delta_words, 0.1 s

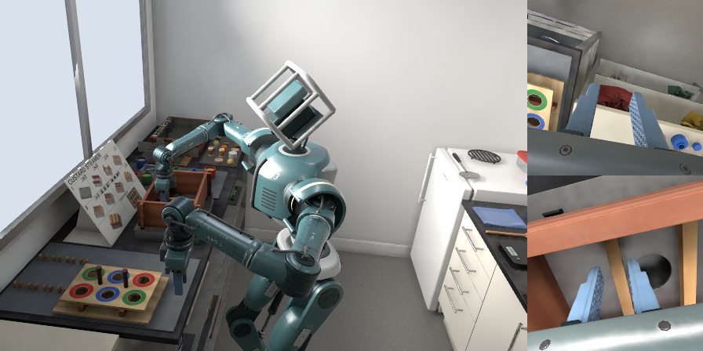R -340 929 1592, 0 100 1, 3 -1 100, 28. L -159 751 889, 0 100 0, -4 0 -100, 34. Base. Camera 1838, 3 44 90, 100 -6 0

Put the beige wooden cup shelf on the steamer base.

R left 2 up 54 near 18 ccw 4 open 16 L right 0 B500500500
